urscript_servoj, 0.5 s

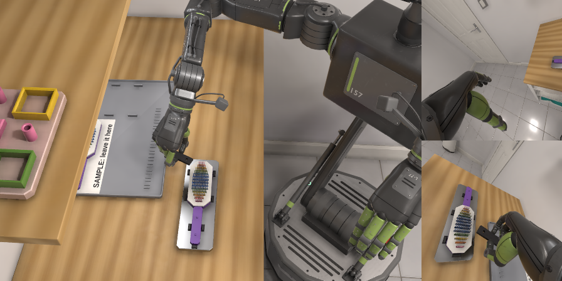R joints 91 73 -95 112 71 -53 29, 489 -303 80, 0 0 -100, 96 28 0, 7, tips 18 31 106, 18 62 108, 7 45 62, -10 42 56, -22 42 51. L joints 118 48 -76 105 86 -98 55, 464 200 352, 0 0 -100, -100 0 0, 96, tips 15 12 123, 21 -106 124, 4 -106 125, -13 -107 122, -28 -104 102. Torso joints 340. Base. Camera 938 279 1087, -43 -44 -79, -70 71 -1
servoj([1.5878, 1.2658, -1.6620, 1.9528, 1.2473, -0.9174, 0.5131]) # right
rq_move(236) # right
set_thumb([0.018, 0.031, 0.106]) # right
set_index([0.018, 0.062, 0.108]) # right
set_middle([0.007, 0.045, 0.062]) # right
set_ring([-0.010, 0.042, 0.056]) # right
set_little([-0.022, 0.042, 0.051]) # right
servoj([2.0508, 0.8424, -1.3254, 1.8282, 1.4953, -1.7161, 0.9674]) # left
rq_move(0) # left
set_thumb([0.015, 0.012, 0.123]) # left
set_index([0.021, -0.106, 0.124]) # left
set_middle([0.004, -0.106, 0.125]) # left
set_ring([-0.013, -0.107, 0.122]) # left
set_little([-0.028, -0.104, 0.102]) # left
set_torso([0.340])
set_base([0.000, 0.000, 0.0000])

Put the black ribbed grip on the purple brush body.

servoj([1.5830, 0.8024, -1.6556, 1.8508, 0.9044, -1.4254, 1.5118]) # right
rq_move(255) # right
set_thumb([0.018, 0.035, 0.104]) # right
set_index([0.019, 0.055, 0.104]) # right
set_ring([-0.010, 0.043, 0.056]) # right
set_little([-0.022, 0.042, 0.050]) # right
servoj([2.0521, 0.8436, -1.3245, 1.8301, 1.4966, -1.7171, 0.9684]) # left
set_base([0.000, 0.000, 0.0002])
